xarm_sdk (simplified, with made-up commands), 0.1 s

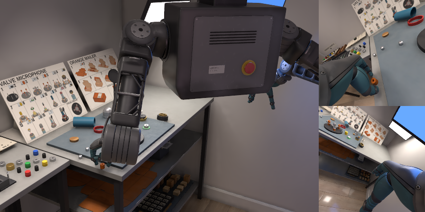R 330 -419 168, 0 0 -100, 86 50 1, 96, tips 15 -12 123, 21 106 124, 4 106 125, -13 107 122. L 222 343 24, -1 0 -100, -51 -86 0, 20, tips 15 -22 125, 15 -71 126, 6 -43 74, -10 -40 66. Base. Camera -975 498 738, 89 -28 -37, -29 -96 3
right.set_servo_cartesian([329.9, -418.7, 168.3, 179.7, -0.1, 120.2])
right.set_gripper_position(850)
right.move_thumb(14.9, -12.0, 123.1)
right.move_index(21.1, 105.7, 124.2)
right.move_middle(3.9, 106.3, 125.3)
right.move_ring(-12.5, 106.7, 121.6)
left.set_servo_cartesian([222.4, 343.1, 23.7, 179.8, 0.6, -30.5])
left.set_gripper_position(180)
left.move_thumb(15.3, -22.1, 124.6)
left.move_index(14.8, -71.4, 125.5)
left.move_middle(6.4, -43.5, 73.8)
left.move_ring(-10.1, -40.4, 65.9)
base.move(0.0, 0.0, 0.0)

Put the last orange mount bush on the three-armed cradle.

right.set_servo_cartesian([329.9, -418.4, 168.3, 179.7, -0.1, 120.2])
left.set_servo_cartesian([223.2, 343.6, 16.8, 179.9, 0.5, -30.5])
left.move_thumb(15.1, -22.2, 124.5)
left.move_index(14.4, -71.6, 126.0)
left.move_middle(6.3, -43.6, 73.9)
left.move_ring(-10.1, -40.4, 66.0)
